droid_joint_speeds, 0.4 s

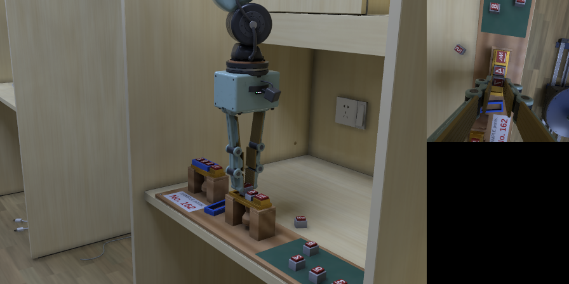R joints 27 48 101 0 32 -118, 737 -363 875, 0 0 -100, -100 -1 0, 25. Torso joints 159. Camera 81 -1208 1258, 54 80 -27, 83 -56 0

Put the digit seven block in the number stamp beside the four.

[0.00, 0.03, 0.00, 0.00, -0.03, -0.02, 0.89, 0.000]
